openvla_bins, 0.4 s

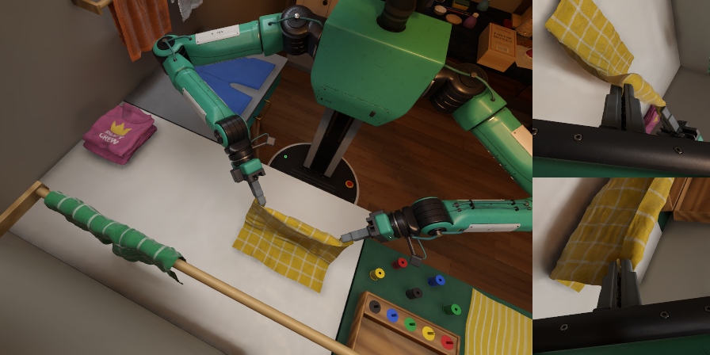R -15 64 774, 37 90 24, 41 7 -91, 2. L 219 166 741, -83 35 43, -54 -33 -77, 2. Base. Camera 1664, 9 -49 -87

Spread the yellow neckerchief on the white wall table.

140 119 178 137 122 132 9 139 118 177 129 137 122 8 128 128 128
